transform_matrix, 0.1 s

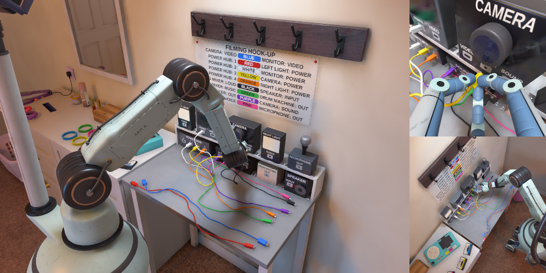R 630 -40 144, 74 49 -46, 36 -87 -35, 7, tips 0 -12 146, 7 4 144, -12 8 146. Base. Camera -289 -666 863, 65 56 -51, 64 -77 -4
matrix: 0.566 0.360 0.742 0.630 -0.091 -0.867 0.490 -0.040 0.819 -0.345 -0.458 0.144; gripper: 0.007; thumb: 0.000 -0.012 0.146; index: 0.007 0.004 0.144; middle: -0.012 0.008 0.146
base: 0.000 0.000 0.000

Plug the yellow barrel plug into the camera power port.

matrix: 0.565 0.360 0.742 0.630 -0.091 -0.867 0.489 -0.040 0.820 -0.344 -0.458 0.144; gripper: 0.000; thumb: 0.000 -0.008 0.144; middle: -0.008 0.002 0.144
